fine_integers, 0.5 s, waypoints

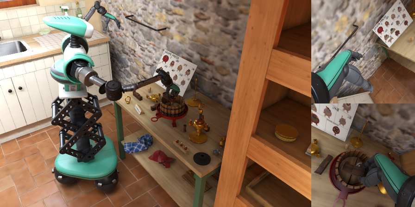R 608 -351 932, -15 11 -98, 97 19 -13, 10, tips 15 30 124, 15 66 125, 7 45 63, -10 43 56, -22 42 51. L 377 461 1192, 0 0 -100, -100 0 0, 96, tips 15 12 123, 21 -106 124, 4 -106 125, -13 -107 122, -28 -104 102. Base. Camera 40 -1794 1889, 25 80 -55, 95 -31 -1
60792,-35081,93204,-18834,-22718,189,1028,1483,3029,12353,1485,6632,12483,679,4482,6251,-1024,4296,5592,-2201,4198,5064,37726,46142,119219,22197,-22193,-15,9600,1502,1198,12309,2111,-10565,12424,400,-10619,12530,-1256,-10691,12154,-2816,-10436,10222,0,0,0

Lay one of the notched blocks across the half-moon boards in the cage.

60512,-35086,88763,-18831,-22663,135,0,1573,4714,11784,1787,4771,11904,678,4503,6320,-1060,4244,5576,-2160,4198,5052,37709,46137,119226,22197,-22192,-13,9600,1503,1198,12309,2111,-10565,12424,400,-10619,12530,-1256,-10691,12154,-2816,-10436,10223,-4,5,2
